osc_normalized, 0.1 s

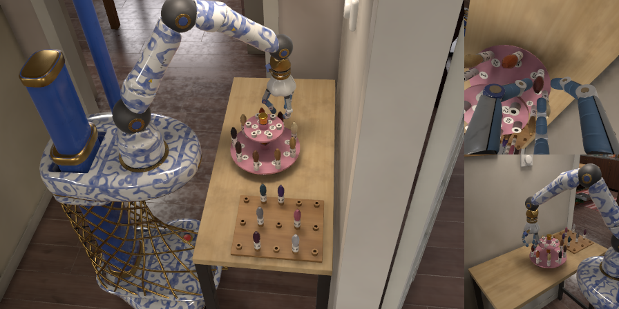R 483 209 951, 0 0 -100, 100 2 0, 35, tips 0 -26 146, 22 13 147, -22 13 147. Base. Camera 601 -1028 2070, -16 67 -73, 99 15 -9

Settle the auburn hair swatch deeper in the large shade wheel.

[0.000, 0.000, -0.036, 0.000, 0.000, 0.000, 0.59, 0.000, 0.012, 0.000, -0.016, -0.009, 0.000, 0.013, -0.007, 0.000, 0.000, 0.000, 0.000]
